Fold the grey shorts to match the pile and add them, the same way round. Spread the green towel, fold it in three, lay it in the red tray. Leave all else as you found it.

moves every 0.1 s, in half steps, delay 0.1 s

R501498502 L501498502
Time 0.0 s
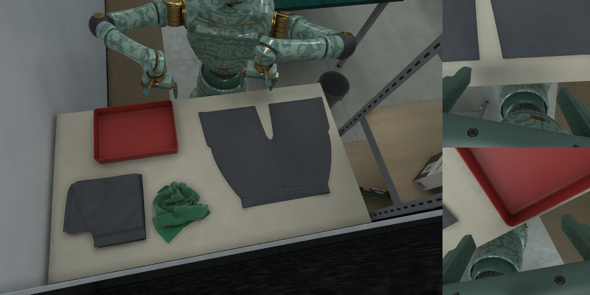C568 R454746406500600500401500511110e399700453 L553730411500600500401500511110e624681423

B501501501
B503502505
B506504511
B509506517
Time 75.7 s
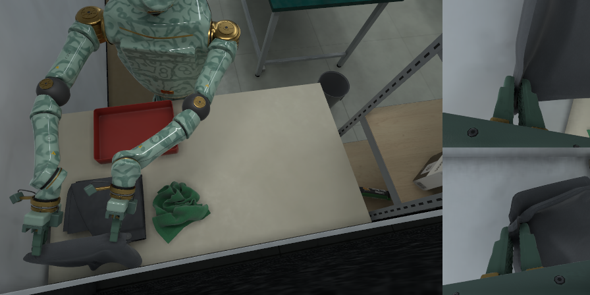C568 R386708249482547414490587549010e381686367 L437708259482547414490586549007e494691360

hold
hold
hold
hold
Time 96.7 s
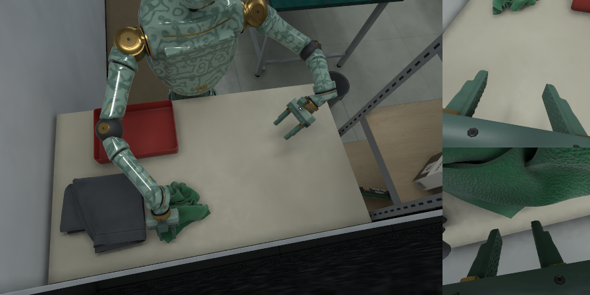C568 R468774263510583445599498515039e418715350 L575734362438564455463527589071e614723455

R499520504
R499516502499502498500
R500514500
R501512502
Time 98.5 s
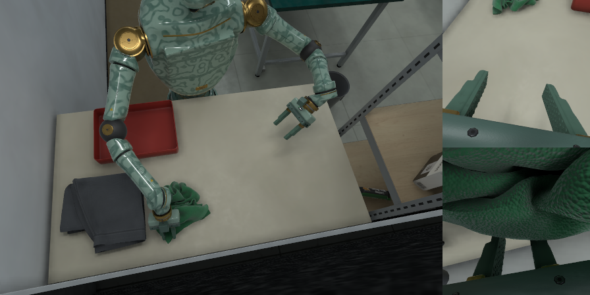C568 R468781264510583445599496513030e420719350 L575734362438564455463527589071e614723455

hold
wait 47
R500500500500500500495
hold
hold
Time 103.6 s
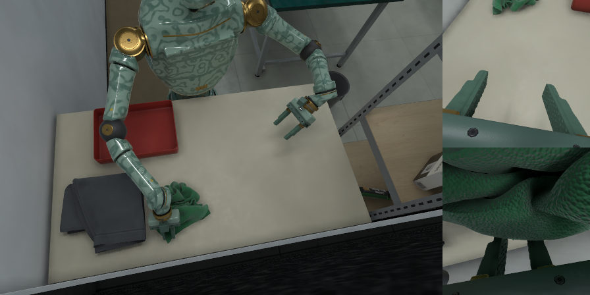C568 R468781264510583445599496513020e420719351 L575734362438564455463527589071e614723455

R500500500500500500497
hold
hold
R500500500500500500497
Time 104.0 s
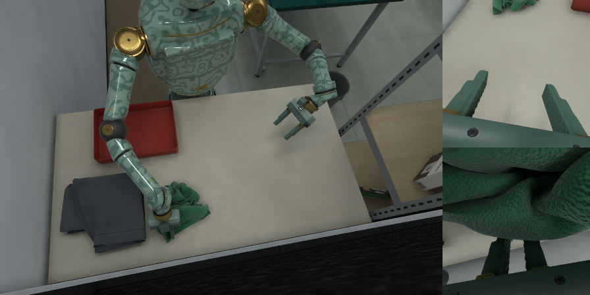C568 R468781264510583445599496513017e420719350 L575734362438564455463527589071e614723455

hold
R498500501500500500493
R498500501500500500493
R498502501500500500495
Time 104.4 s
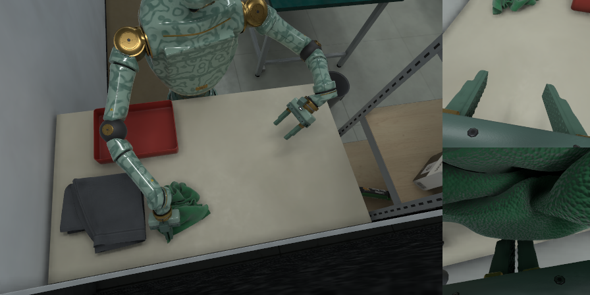C568 R468781264510583445599497513006e420719350 L575734362438564455463527589071e614723455

hold
hold
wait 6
R501488502
R501474504
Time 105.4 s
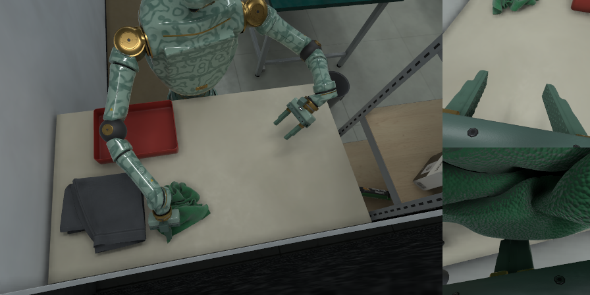C568 R468781264510583445599497513000e420719351 L575734362438564455463527589071e614723455

R504464507 L498498501
R504460509498500501500
R506456509498498501500
R507452511498498501500
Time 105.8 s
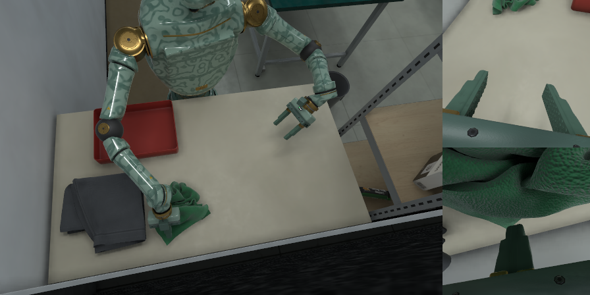C568 R469775265510582444599497513000e417716350 L575734362438564455463527589071e614723454

R508450514496498501500
R510446516496498501500
R511442518496496501500
R514436521494496502500
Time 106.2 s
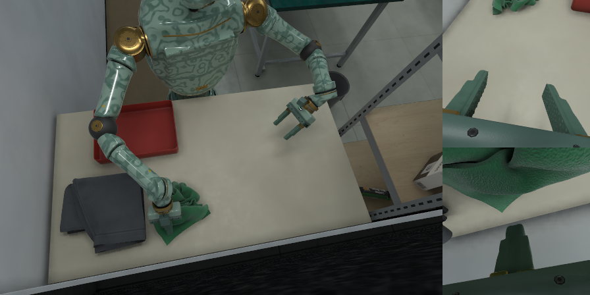C568 R470766267511581443599498515000e413712350 L575734362438564455463527589071e614723454

R515432525493496504500
R520428528491494504500
R520424530490494503500
R520426530492494502500
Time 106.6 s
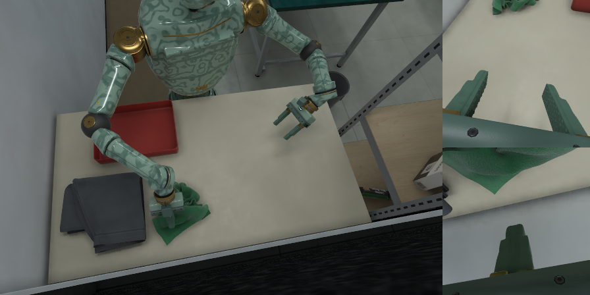C568 R474750272511578438598501518000e409706349 L575734362438564455463527589071e614723454

R511452520494496502500
R504482507
hold
hold
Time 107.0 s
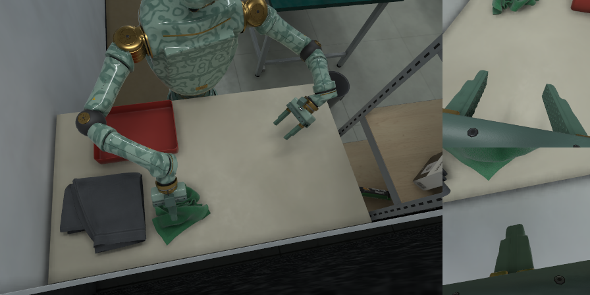C568 R477740277512575435598502521000e407702349 L575734362438564455463527589071e614723454

R493524489506504500512
R484548479513510501525
R479560476516512500500
R480558478515510500512
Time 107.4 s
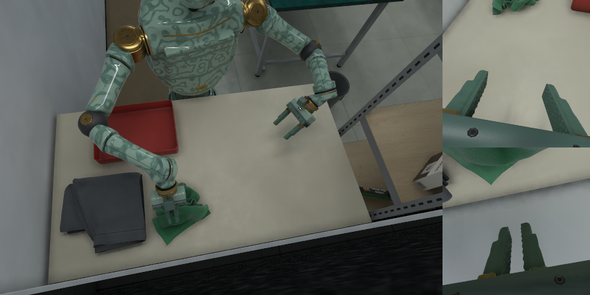C568 R475745274510578438598502518026e410703349 L575734362438564455463527589071e614723454

R482554480513510501500
R485552481513510501512
R485548483510508499500
R486546487510508499513
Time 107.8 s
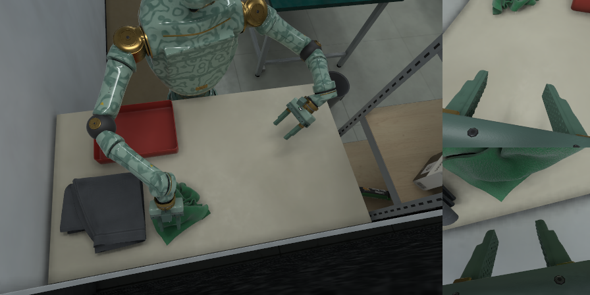C568 R471757269505584446599501511050e415707348 L575734362438564455463527589071e614723454

R489546488510508499500
R491544490508508500500
R494542491508506500500
R494540493508506500500
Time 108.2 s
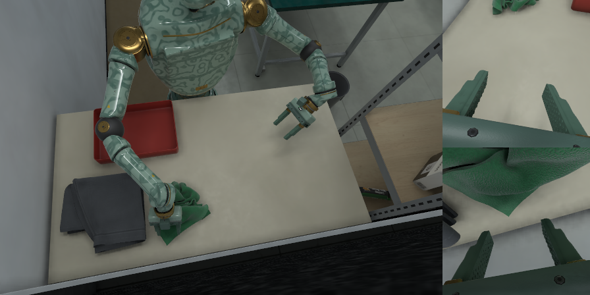C568 R469766267503588452600500506063e421711347 L575734362438564455463527589071e614723454

R494540493506506500500
R495538497506506500500
R498532499
R498526499502502499500
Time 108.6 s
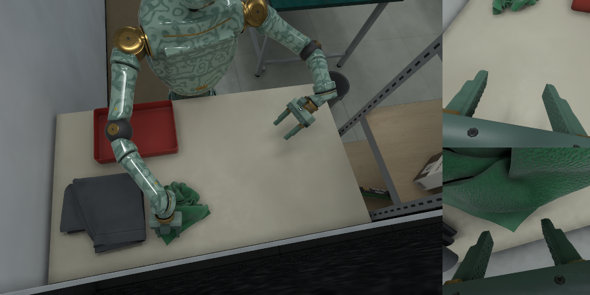C568 R468775265500590457600500501063e428713348 L575734362438564455463527589071e614723454

R498520499502502499500
R498514499
R500510500
R501506502
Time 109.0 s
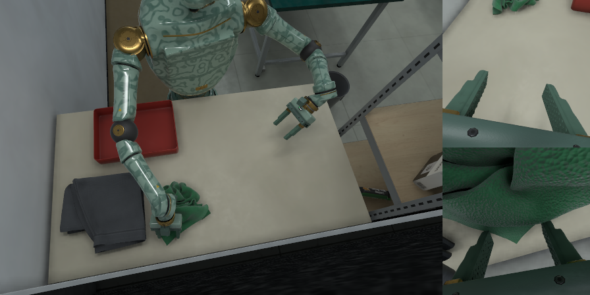C568 R468781265500591459600500499063e431715348 L575734362438564455463527589071e614723454

hold
hold
hold
R500502500
R500504500500500500495
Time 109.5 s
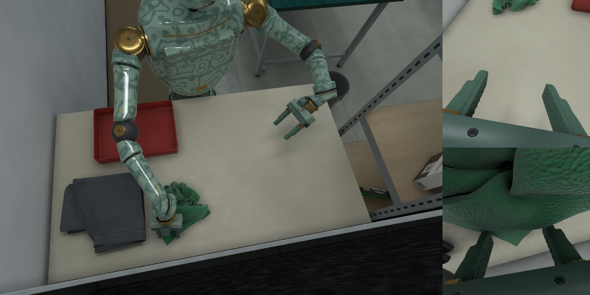C568 R468782265500591459600500499063e431716348 L575734362438564455463527589071e614723454

hold
hold
R498502501500500500497
hold
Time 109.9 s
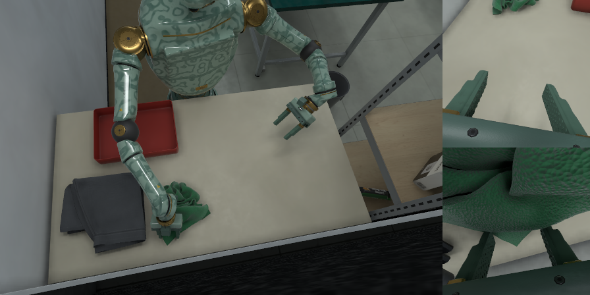C568 R468782265500591459600500499055e432716348 L575734362438564455463527589071e614723454

hold
R498502501500500500497
hold
R498502501500500500495
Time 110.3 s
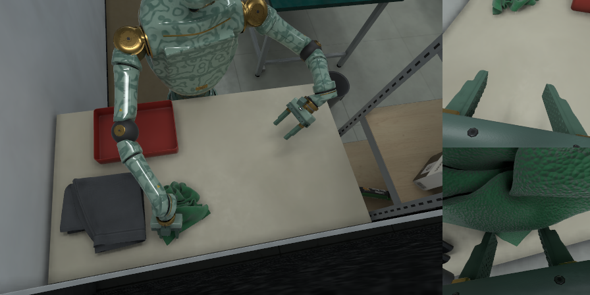C568 R468782265500591459600500500052e432716348 L575734362438564455463527589071e614723454

hold
R500502500502500499495
hold
R500502500500500500500
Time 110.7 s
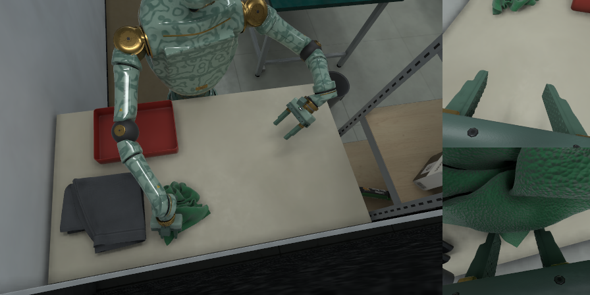C568 R468782265500591459600500499042e432716348 L575734362438564455463527589071e614723454

hold
hold
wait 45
R499502502500500500495
hold
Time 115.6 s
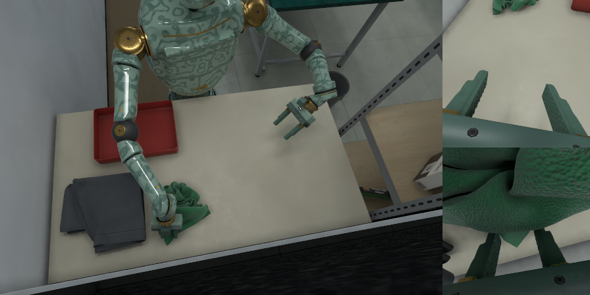C568 R468782265500591459600500500042e432716348 L575734362438564455463527589071e614723454

R500502500500500500497
hold
hold
hold
R498502501500500500497
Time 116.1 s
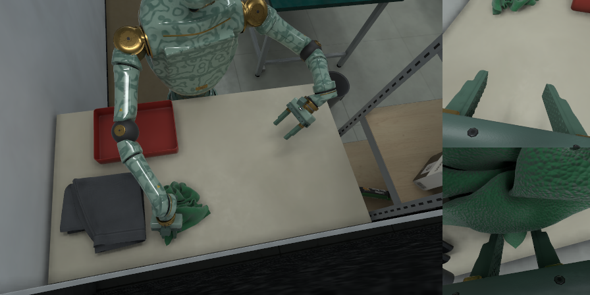C568 R468782265500591459600500500035e432716348 L575734362438564455463527589071e614723454

hold
R498502501500500500497
hold
R498502501500500500497
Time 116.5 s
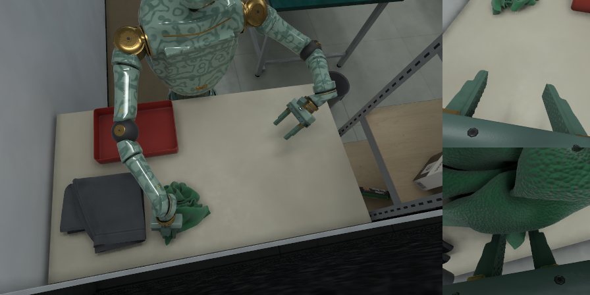C568 R468782265500591459600500500029e432716348 L575734362438564455463527589071e614723454

hold
hold
hold
R500502500500500500495
hold
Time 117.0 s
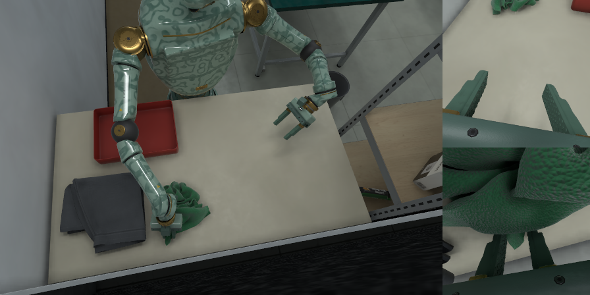C568 R468782265500591459600500500027e431716348 L575734362438564455463527589071e614723454

R498502501500500500497
hold
R498504501500500500496
hold
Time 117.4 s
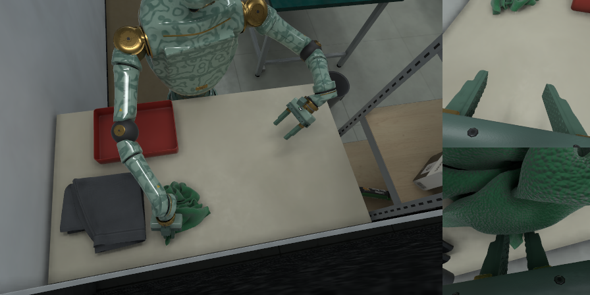C568 R468782265500591459600500500020e431716348 L575734362438564455463527589071e614723454

hold
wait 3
R500502500502500499497
hold
hold
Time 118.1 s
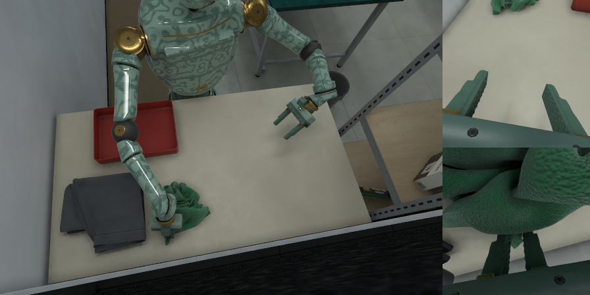C568 R468782265500591459600500500017e432716348 L575734362438564455463527589071e614723454

R499502502500500500497
hold
R498504501500500500497
hold
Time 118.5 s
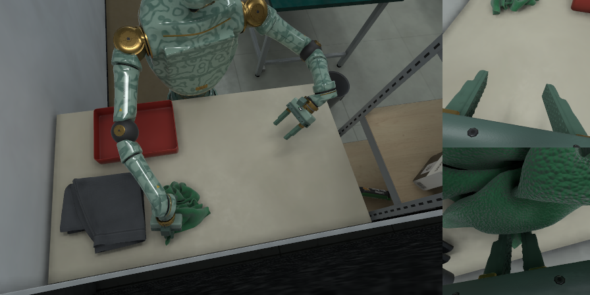C568 R468782265500591459600500500013e431716348 L575734362438564455463527589071e614723454

hold
hold
R500502500500500500497
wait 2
R498504501500500500496
hold
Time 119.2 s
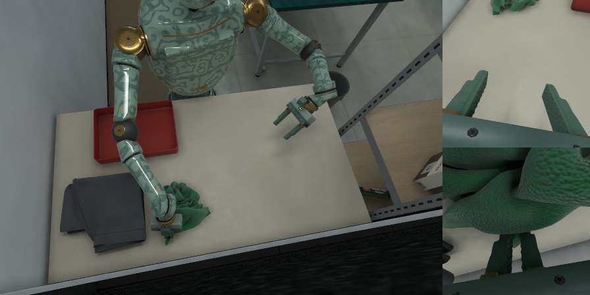C568 R468782265500591459600500500007e432716348 L575734362438564455463527589071e614723454

R498504501501500502497
hold
hold
R501486504498500501500
